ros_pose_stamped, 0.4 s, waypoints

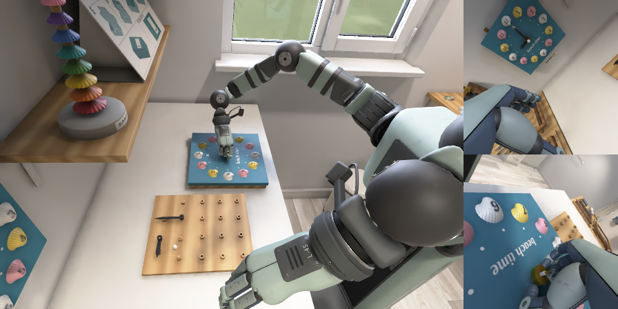R 459 -379 34, 0 5 -100, -3 100 5, 16, tips 14 19 91, 14 59 91, 5 37 62, -8 33 56. L 527 193 334, 0 0 -100, -100 0 0, 81, tips 13 10 103, 18 -89 104, 3 -89 105, -11 -90 102. Base. Camera 615 303 672, -19 -72 -67, -98 19 7
right_pose: {position: {x: 0.4589, y: -0.3786, z: 0.0342}, orientation: {x: -0.014, y: 1.000, z: 0.025, w: 0.002}}
right_gripper: {position: 0.0161}
right_thumb: {thumb_x: 0.0137, thumb_y: 0.0192, thumb_z: 0.0907}
right_index: {index_x: 0.0141, index_y: 0.0592, index_z: 0.0914}
right_middle: {middle_x: 0.0055, middle_y: 0.0366, middle_z: 0.0623}
right_ring: {ring_x: -0.0081, ring_y: 0.0334, ring_z: 0.0556}
left_pose: {position: {x: 0.5272, y: 0.1931, z: 0.3344}, orientation: {x: 0.707, y: -0.707, z: -0.001, w: 0.000}}
left_gripper: {position: 0.0806}
left_thumb: {thumb_x: 0.0126, thumb_y: 0.0103, thumb_z: 0.1033}
left_index: {index_x: 0.0177, index_y: -0.0890, index_z: 0.1043}
left_middle: {middle_x: 0.0034, middle_y: -0.0895, middle_z: 0.1053}
left_ring: {ring_x: -0.0106, ring_y: -0.0901, ring_z: 0.1021}
base: {forward: 0.0000, left: 0.0000, turn_left: 0.000}

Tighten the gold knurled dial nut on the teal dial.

right_pose: {position: {x: 0.4583, y: -0.3788, z: 0.0336}, orientation: {x: -0.141, y: 0.990, z: 0.026, w: 0.005}}
right_gripper: {position: 0.0162}
right_thumb: {thumb_x: 0.0137, thumb_y: 0.0185, thumb_z: 0.0904}
right_index: {index_x: 0.0141, index_y: 0.0591, index_z: 0.0914}
right_middle: {middle_x: 0.0055, middle_y: 0.0366, middle_z: 0.0624}
right_ring: {ring_x: -0.0081, ring_y: 0.0335, ring_z: 0.0549}
left_pose: {position: {x: 0.5269, y: 0.1935, z: 0.3344}, orientation: {x: 0.707, y: -0.707, z: -0.001, w: 0.001}}
base: {forward: 0.0000, left: -0.0001, turn_left: -0.001}
